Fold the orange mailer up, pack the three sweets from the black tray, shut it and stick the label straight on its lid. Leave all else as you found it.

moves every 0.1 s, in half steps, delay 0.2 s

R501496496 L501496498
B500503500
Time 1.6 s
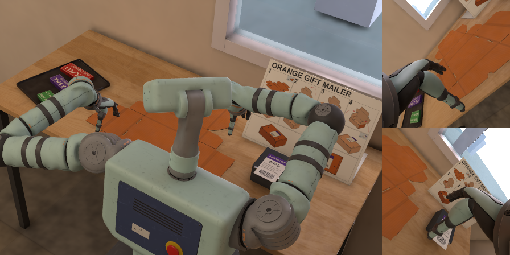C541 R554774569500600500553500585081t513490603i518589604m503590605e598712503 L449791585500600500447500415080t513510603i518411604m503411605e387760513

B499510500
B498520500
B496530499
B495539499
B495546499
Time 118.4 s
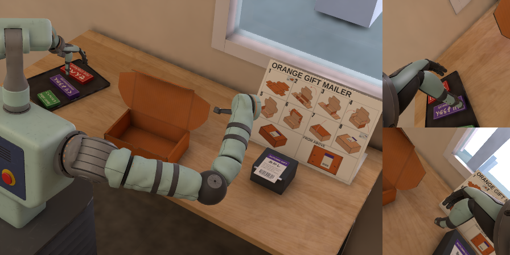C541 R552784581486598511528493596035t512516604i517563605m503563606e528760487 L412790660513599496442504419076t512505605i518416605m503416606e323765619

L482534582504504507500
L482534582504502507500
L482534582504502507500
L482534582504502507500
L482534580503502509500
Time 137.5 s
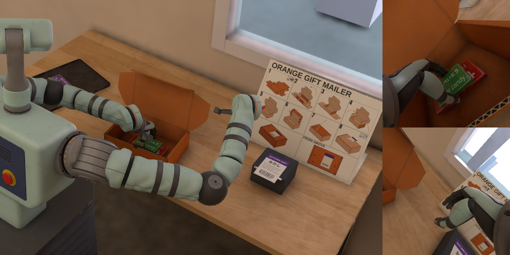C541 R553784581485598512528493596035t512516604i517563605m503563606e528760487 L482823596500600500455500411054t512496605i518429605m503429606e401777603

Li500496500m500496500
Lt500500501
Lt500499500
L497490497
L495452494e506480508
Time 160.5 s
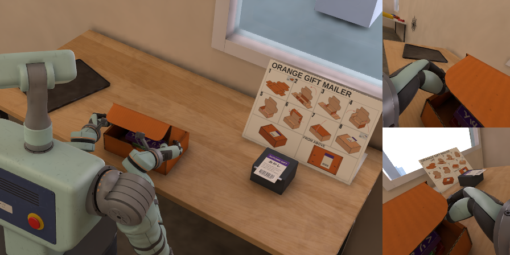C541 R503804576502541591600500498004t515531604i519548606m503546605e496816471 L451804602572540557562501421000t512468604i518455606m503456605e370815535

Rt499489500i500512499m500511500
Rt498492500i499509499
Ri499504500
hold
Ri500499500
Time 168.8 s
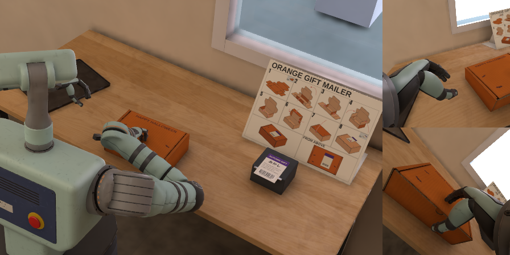C541 R473810577510598518548479585064t512502604i518577605m504580605e516791506 L425792614556581483459509409030t513482605i517439605m504439605e323757570

R501444498i500501500m499500500e487494517
R501464498m500501500e490496512
R501486498m500501500e496496505
hold
hold
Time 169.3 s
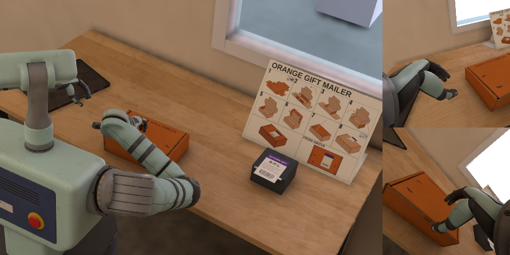C541 R473798577509598518548480585061t512502604i518576605m503576605e513790509 L425792614556581483459509409030t513482605i517439605m504439605e323757570

hold
hold
R501498496 L501496496
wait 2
R501496496
L501496496
hold
Ri500501500m500499500
Rt501497500i499504500m500489497
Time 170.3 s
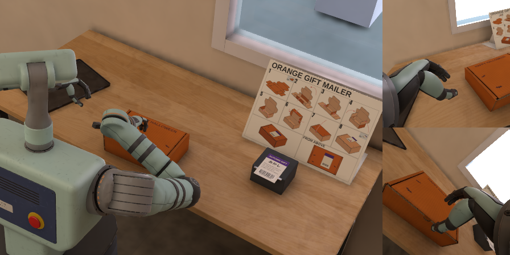C541 R473798577510598518548480585061t512502604i518576605m504576605e514790509 L426792613556581483459509409030t513482605i517439605m504439605e323757570

Rt500492500i497509500m500471485
Rt500489499i496511499m501466469
Rt500491499m502474463
Ri498503499
hold
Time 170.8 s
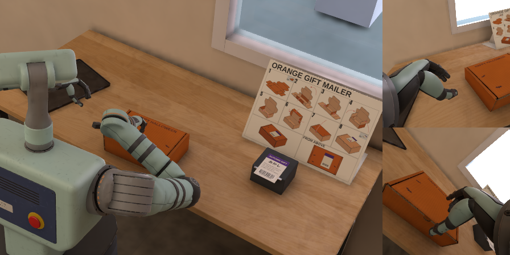C541 R473798577510598518548480585059t512493604i514587605m504543582e514790509 L426792613556581483459509409030t513482605i517439605m504439605e323757570

Rt500499500m500500496
Rm500500498
R524496488503500497500t500505501i499495501 L506496495505506504500t500503500i500497500m500497500
R564494473510500495500t500511501i499489501 L514494494511518505500
R591494460515498492500t500512501i500488501e594476436 L519494493516526509500
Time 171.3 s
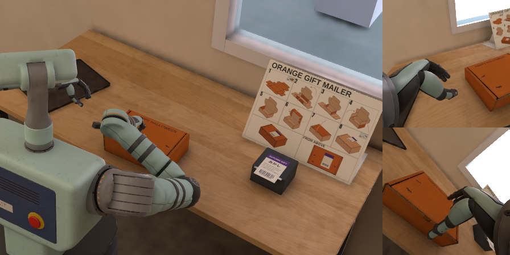C541 R474798577510598518548479585060t513490603i513588604m505537563e514790509 L426792613555582483458509410031t513482605i517439605m504439605e323757570

R599494456515498490500t500512500i500491499e600464423 L521494492518528510500
R599494456515500492500t500511500i500491500e590458414 L521492492518528510500
R598494458515500492500t500512500i500489500e582450406 L517492491516528509500
R597494460515498490500t500508500e574444399 L515494492516528509500
R595492460517498491500m500500499e562438395 L517494492519528508500
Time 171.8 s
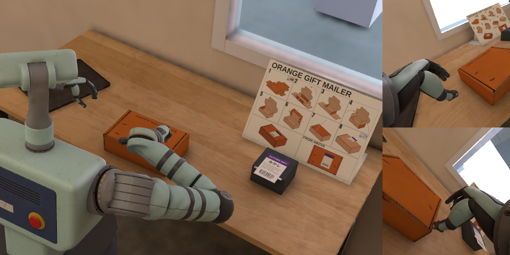C541 R499797567517593532545464582033t513508605i512571606m505536562e536783491 L430791612544588484437518425036t513485605i517436605m504436605e327756573

R598494458517500492500t500499500i500498500m500501500e550434396 L519494493519528508500
R598494458515500492500t500502500i500497500m500500501e536430398 L519494491516528509500
R597494460515498490500t500504500i500497500m500500501e525426403 L519494491516528509500
R595494460517498491500e512428410 L517494492518528510500
R572496467512498493500t501507499i501492499m500500499e504446437 L517494492518526510500
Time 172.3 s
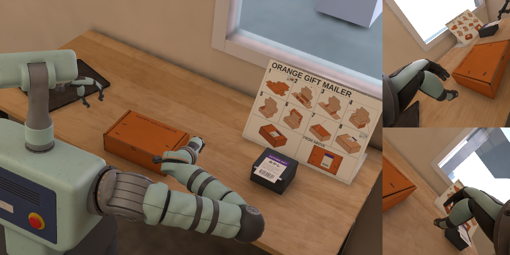C541 R526795556524586546540448575023t513514605i513563606m505537563e551766462 L435791610533594488418522448036t513485605i517436605m504436605e332756577

R532496484t500502500i500499500 L517494492516526509500
L517494492516528509500
L517494492517528507500
Rm500500501 L516494494517528507500
Ri500501500 L517494491516528509500
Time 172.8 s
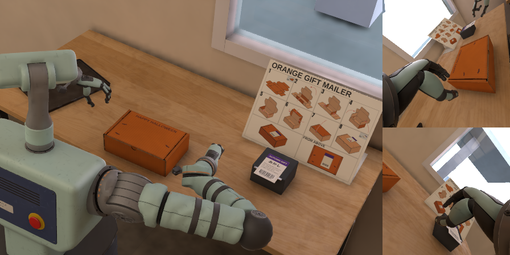C541 R538795551527581552537442572017t513518605i513560605m505537562e553754448 L440790609522597497405521475036t513485605i517436605m504436605e339757580

L515494490518526510500
L515494492519526508500
L517494492516528509500
L517494491516528509500
R501498498 L515494492518528510500
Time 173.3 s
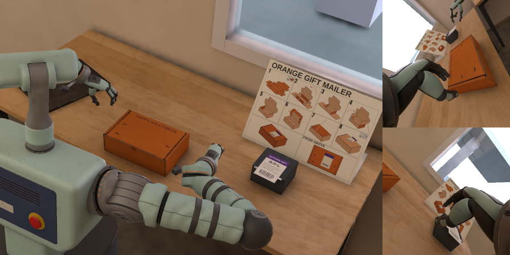C541 R538795551527581552537442572018t513518605i513561606m505536563e553754448 L444789608515599508401515504036t513485605i517436605m504436605e345757584

L515496492518528510500
R499496498 L515494490517528507500
L515494490517526507500
L512496493515520506500
L505496497507510504500
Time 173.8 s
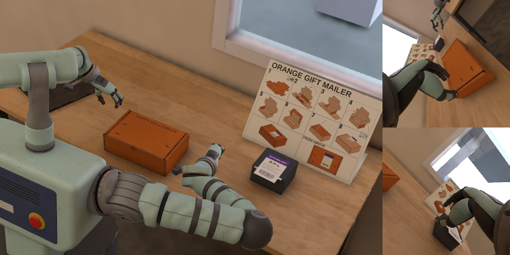C541 R538795551527581552537442572018t513518605i513561606m505536563e553754448 L449788606511597520405504532036t513485605i517436605m504436605e353756586

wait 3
L499498498
L499498498
R498496499
hold
hold
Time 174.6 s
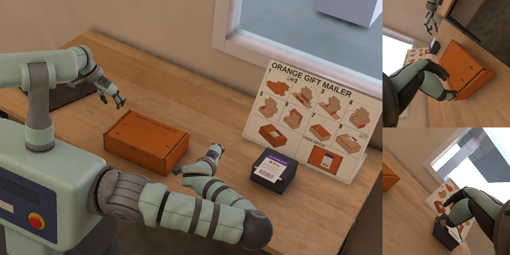C541 R538795551527581552537442572018t513518605i513561606m505536563e553754448 L450788606510596524408500539036t513485605i517436605m504436605e356755587

B501499499
B505492495
B513480487
B520468479
R517506499501502502500 B524461475
B524461475
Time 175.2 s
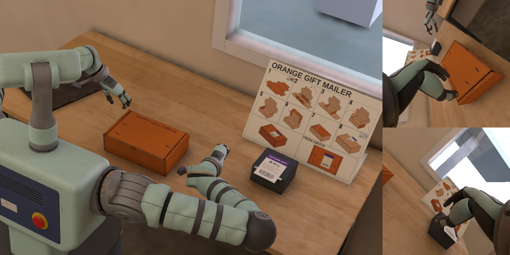C541 R545794549529581551539441571018t513518605i513561606m505536563e557754446 L459788606512596524409501541036t513485605i517436605m504436605e363755589

B520469479
B512481487
hold
R479488500
hold
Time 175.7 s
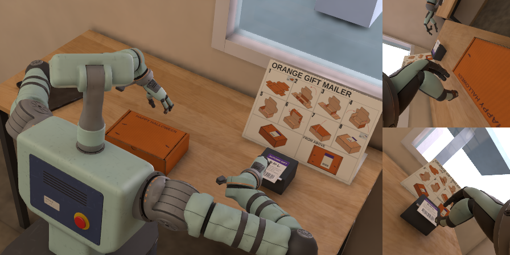C541 R573796541532581549545442567018t513518605i513561606m505536563e575754437 L491789604511597523412499548036t513485605i517436605m504436605e392755595

hold
hold
hold
hold
hold
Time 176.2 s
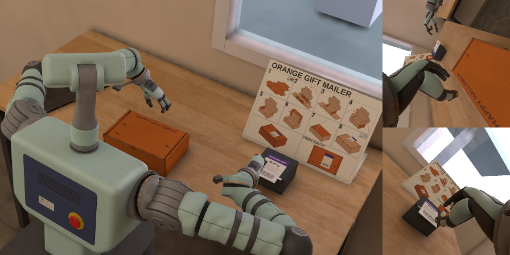C541 R571795541532581549545441567018t513518605i513561606m505536563e575755437 L489788604512597523412500548036t513485605i517436605m504436605e393755595

hold
hold
R502512501512500493500
R504526501524500484500
R502532501528500481500
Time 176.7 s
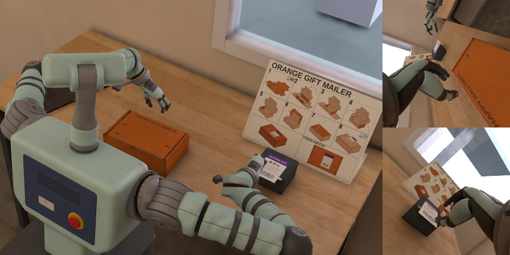C541 R571795541533580550544440567018t513518605i513561606m505536563e575754437 L488788604512596523412500548036t513485605i517436605m504436605e393755595

R502532501528500481500
R502532501529500479500
R502532501531500480500e474562503
R504532501530500482500
R505532506526498483500
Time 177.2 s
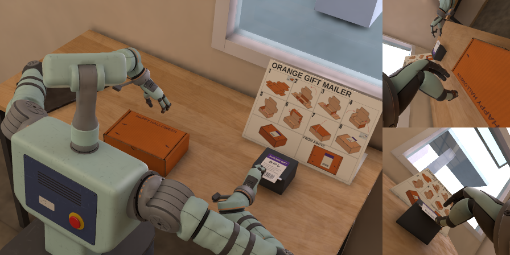C541 R573804542545557568532418548018t513518605i513561606m505537563e570771435 L489788604512596523412500548036t513485605i517436605m504436605e393755595

R509524513519498487500
R512516522513500491500
R518508530
R520502531
R513498519
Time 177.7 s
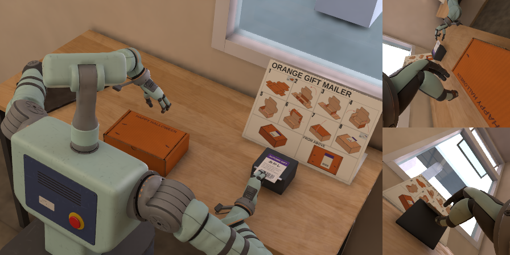C541 R576811547551538577521407531018t513518605i513561606m505536563e564784439 L489788604512596523412500548036t513485605i517436605m504436605e393755595

R505496506500500500500
hold
Rt500503500i500497500
Rt500506500i500494500
hold
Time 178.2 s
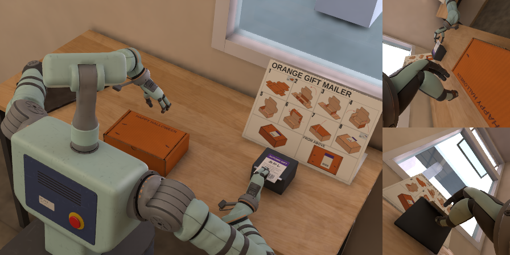C541 R578811550551538578521407531018t513518605i513561606m505536563e564785443 L489788604512596523412500548036t513485605i517436605m504436605e393755595

Rt500505500i500494500
Rt500504500i500494500
Rt500505500i500494500
Rt500505500i501494500
Rt500505500i501494500
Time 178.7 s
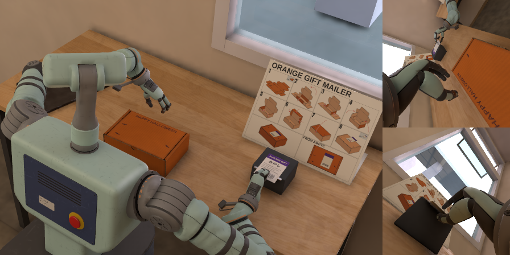C541 R578811550551538578521407531006t513526605i513552606m505536563e564785443 L489788604512596523412500548036t513485605i517436605m504436605e393755595

Rt500505500i501494500
Rt500505500i501494499
Rt499505500
Rt500502499
Rt501506498i501493498m500500499
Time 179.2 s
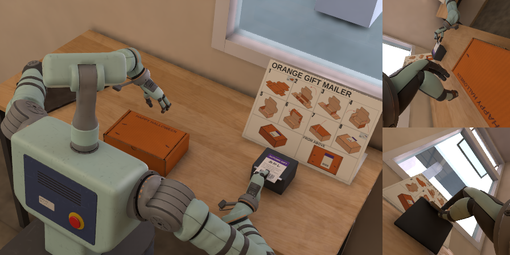C541 R578811550551538578521407531000t513532605i514545606m505537563e564785443 L489788604512596523412500548036t513485605i517436605m504436605e393755595

Rt501509496i501488496m500500497
Rt501510496i502487495
Rm500500497
Rt501510496m500500497
hold
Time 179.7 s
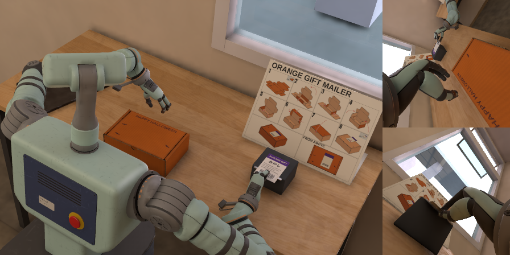C541 R578811550551537578521407531000t513534604i515543606m505537560e564785443 L489788604512596523412500548036t513485605i517436605m504436605e393755595

R496498499m500500497
hold
R496496499
R495482496503500497500m500500498
R492468493508500494500
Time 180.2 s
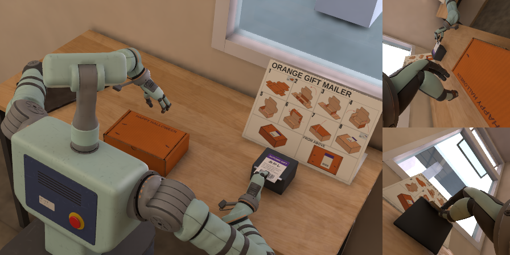C541 R579811550551537578521407531000t514534604i516543606m505537556e564785443 L489788604512596523412500548036t513485605i517436605m504436605e393755595

R491456489511500493500e506490495
R493448488513500491500t501509497m500501498e509486497
R495442490515500490500
R494434492515500490500
R492430491515500490500
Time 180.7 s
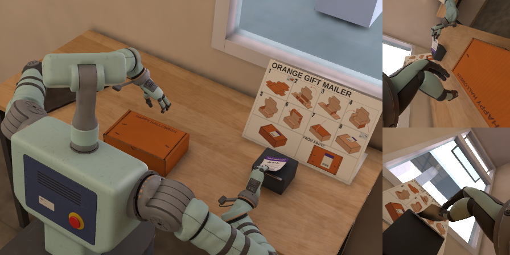C541 R577801549553527580515404523000t513535604i516542605m505537553e565783441 L489788604512596523412500548036t513485605i517436605m504436605e393755595

R492436491515500490500
R496458493511500493500
Rt503509497
hold
R498498499
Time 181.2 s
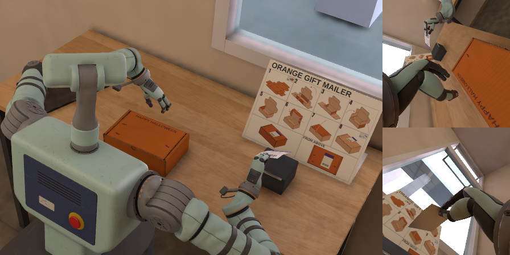C541 R576786547555514583508401512000t513535604i516542605m505538553e566780439 L489788604512596523412500548036t513485605i517436605m504436605e393755595

hold
B498507500
B493519500
B488531499
B485542499
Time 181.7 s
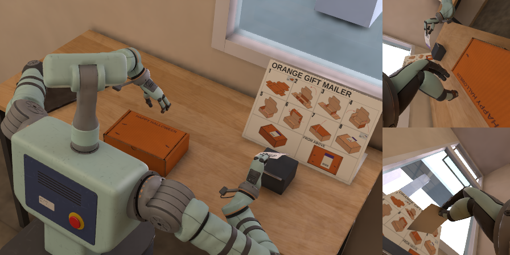C541 R575787547554514583508401512000t513535604i516542605m505538553e565781439 L488788604512597523412499548036t513485605i517436605m504436605e392755595

Rt504509497 B482551499
B480555499
B479556499
B480554499
B482548500
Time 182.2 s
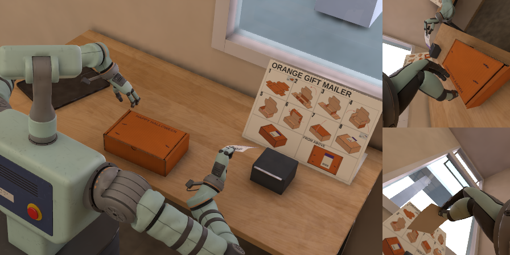C541 R547786553555514582507401512000t514535604i516542605m505538553e540781444 L459788610513596523412500548036t513485605i517436605m504436605e367755600

B486539500
B490529499
B494516500
hold
hold
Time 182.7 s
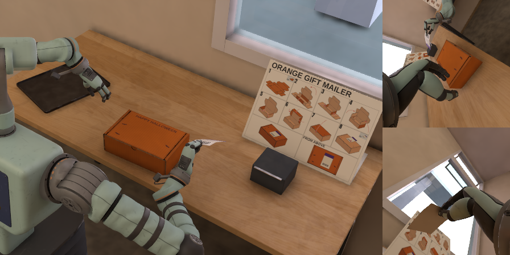C541 R524786558555514582507401512000t514535604i516542605m505538553e515781449 L437788615513596523412500548036t513485605i517436605m504436605e343755606

hold
hold
hold
hold
hold
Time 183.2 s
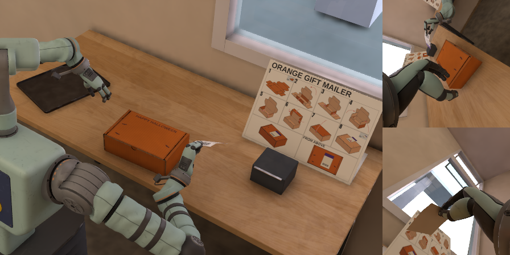C541 R525786557555514582508401512000t514535604i516542605m505538553e514781449 L438788614512596523412500548036t513485605i517436605m504436605e342755606

hold
hold
hold
R460494522506498508500 L531506493
R422494544510498515500 L565514486
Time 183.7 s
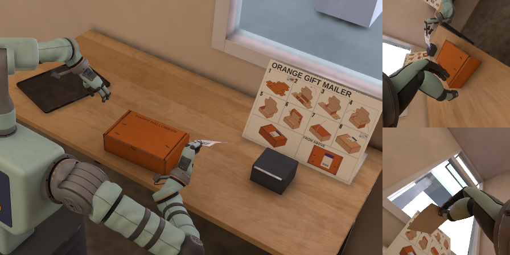C541 R525786557555514582508401512000t514535604i516542605m505538553e514781449 L438788614512596523412500548036t513485605i517436605m504436605e342755606

R411494553514498517500e464564564 L577518485
R412494551514496517500e461560570 L579518486
R412494551511496518500e452556569 L580516484
R410494550513496519500e445552571 L578516482
R410494550514496517500e440546574 L578514482
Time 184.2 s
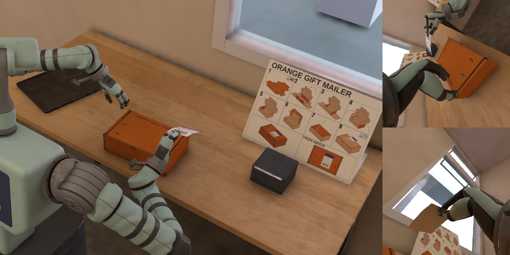C541 R505786570552513585522402502000t514535604i516542605m505538553e507794462 L456793612512597523412500548036t513485605i517436605m504436605e357758606

R415500548512496516500e437542571 L572516484501498498500
R428522537511496514500e438534553 L545510490
R446542526507498511500e447526532
R469532512 L499496496
hold
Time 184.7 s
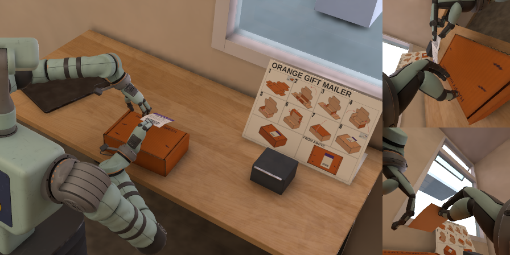C541 R483789583548510587536407491000t514535604i516542605m505538553e490807480 L473798608512597523412500547036t513485605i517436605m504436605e376760601

R499498498500498500500 L499496498
hold
hold
R499498498
L498496499
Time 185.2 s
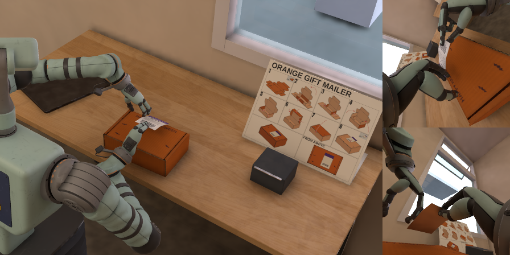C541 R481792584547510588537408491000t514535604i516542605m505538553e486808482 L472797608512597523412500547036t513485605i517436605m504436605e376760601

R499498498 L498496501
hold
hold
hold
R497518497498500499500
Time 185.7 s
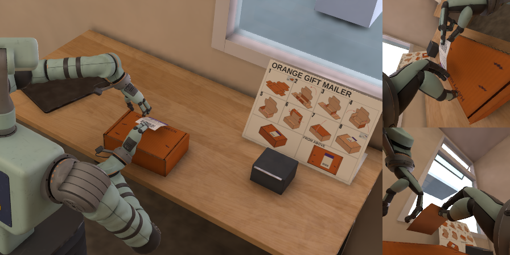C541 R480792584547510588537408491000t514535604i516542605m505538553e486808482 L472797609512597523412500547036t513485605i517436605m504436605e376760601

R495536494
R496538493493500502500
R496534493490500505500
R496532493490500505500
R498528493490500505500
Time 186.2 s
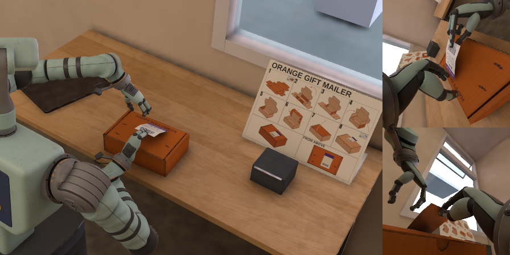C541 R480800583547514587538408494000t514535604i516542605m505538553e484810480 L472797609512597523412500547036t513485605i517436605m504436605e376760601

R499516496493500504500
hold
hold
hold
hold
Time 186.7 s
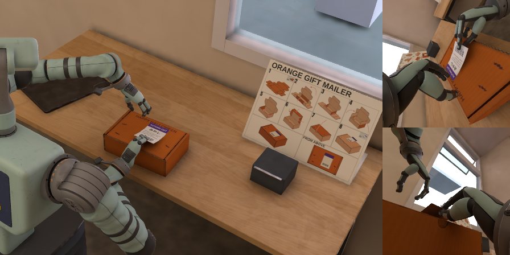C541 R480805582546521586541409500000t514535604i516542605m505538553e483811478 L472797609512597523412500547036t513485605i517436605m504436605e376760601

hold
R498494499
hold
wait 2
L528508481
L558518465
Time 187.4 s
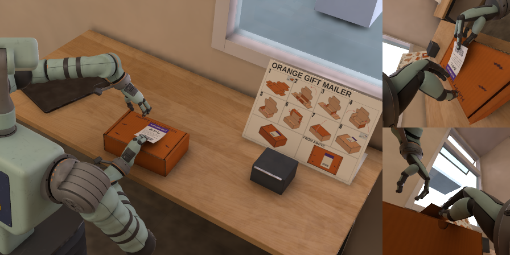C541 R480805582546521586541409500000t514535604i516542605m505538553e483811478 L472797609512597523412500547036t513485605i517436605m504436605e376760601

L571522458
L568526460
L544534471
L517538486
L504530495
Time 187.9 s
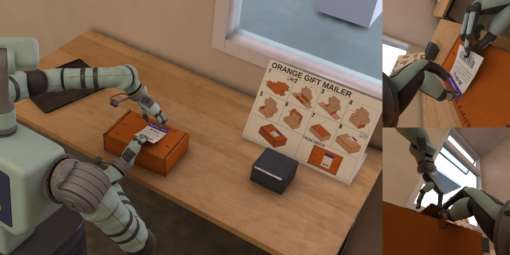C541 R480805582546521586542409500000t514535604i516542605m505538553e483811478 L488804600512597522412500547036t513485605i517436605m504436605e390762594

Rt504507497i500491496 L499520498
Rt501503499i499497499 Li501498501
Rt500499500i500501500 L498516501
Ri500502500 Li502497501
Rt501498500i501502500
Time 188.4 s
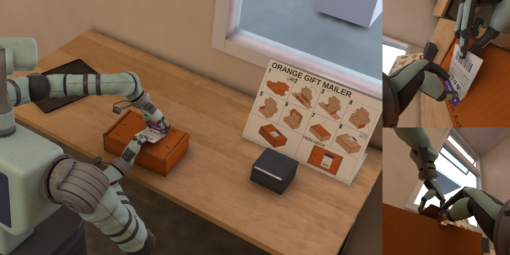C541 R479805582546521586541409500000t513534604i516543606m505538553e483811478 L489808599513596523412501547036t512486604i516438604m504436605e392765592

Rt501498500i501503500 Lt502500500
Rt501494500i500507500m500500501 Li503496502
Rt500490500i498510500m500499505
Rt501489500m500498506 Li503495502
Rt501490500i498505500m500499506
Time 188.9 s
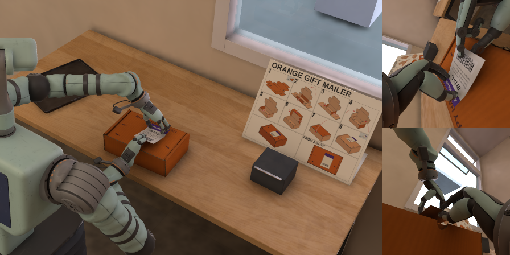C541 R479805582546521586541409500001t513529604i517548605m505538553e483811478 L489808599514596523412502547036t512486604i517438605m504436605e392765592

Ri498502500m500500505 Lt501499500i503494501
R498498499t501493500 Li503493501
R498494499t502493501
R498492499t502493501i499500500e507496504 Li503493501
R500492500 Li503492501
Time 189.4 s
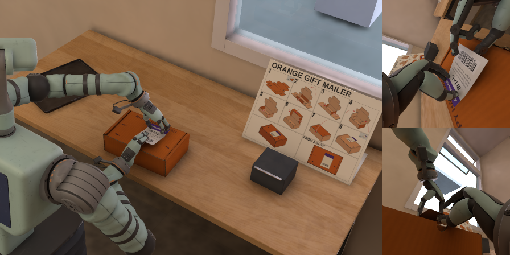C541 R479804582546521586541409500010t512522604i514555605m505536562e483811478 L489808599514596522412502547035t513485604i518438605m504436605e392765592

Rt503497501
Rt503499500 Li503492501
Rt503501500 Lt501500501
Rt503502500 Li503491501
R500496500t500505500
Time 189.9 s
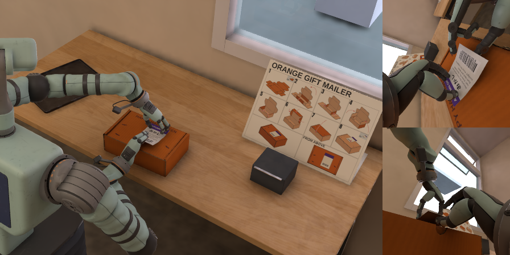C541 R479803582546521586541409500015t512518604i513555605m505536562e484810479 L489808599514596522412502547035t513485604i518437605m504436605e392765592

Rt499506500 L498518499501502504500t500501500
R501498496 Lt500502500
R497498491
R492498485 Li503491501
R493498481 Lt500503500
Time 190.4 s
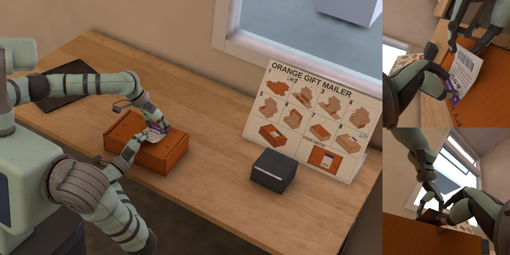C541 R479803581546521586541409500009t513524604i513555605m505536562e484810478 L489808599514597522412502548035t513484605i518436605m504436605e392765592

R493498481
R492498483500502500500
R494498486 Lt500503500
hold
hold
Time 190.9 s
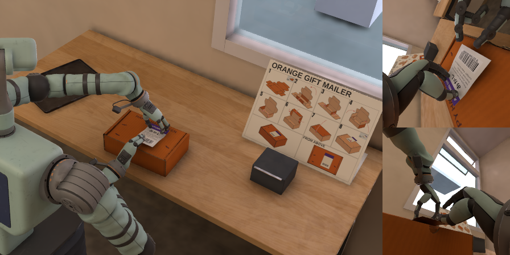C541 R476803577547521586541409500009t513524604i513555605m505536562e483811475 L489808599514597522412502548036t513485605i518436605m504436605e392765592

Lt500502500
R502498499
R501492488496498501500t500495500i500505500
R499476462486496504500t500489500i500510500 L499516496
R510468447475496505500t500488500i500512500e536484448 L497514495
